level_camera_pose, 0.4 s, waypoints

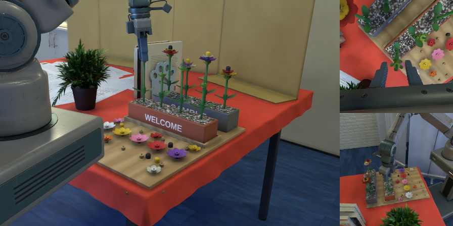R -77 212 1101, 10 100 2, 25 0 -97, 35. Base. Camera 442, 1 34 94, 100 -4 0
R481553525510600502525500403035 B500500500

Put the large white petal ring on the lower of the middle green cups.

R471553516508600501514500401064
